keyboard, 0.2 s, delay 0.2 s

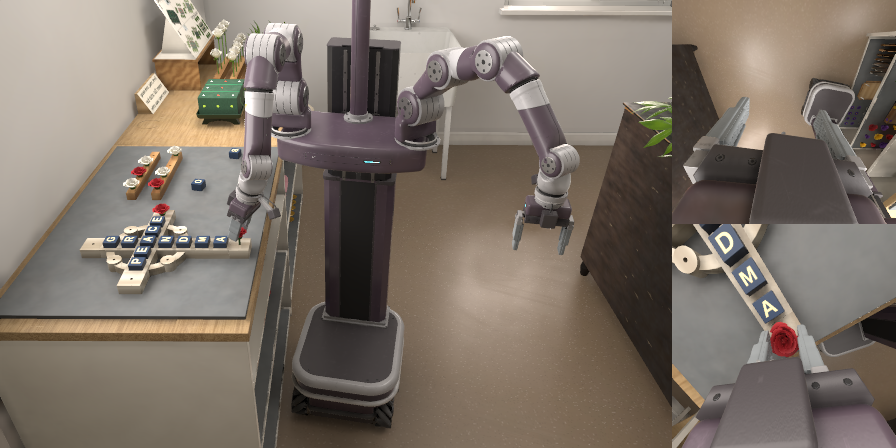R -264 848 1257, -32 94 13, 38 0 93, 38. L 484 773 1087, 0 100 0, -98 0 18, 94. Base. Camera 932, 0 55 84, 100 0 0

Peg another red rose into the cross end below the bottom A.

R> f1 x1
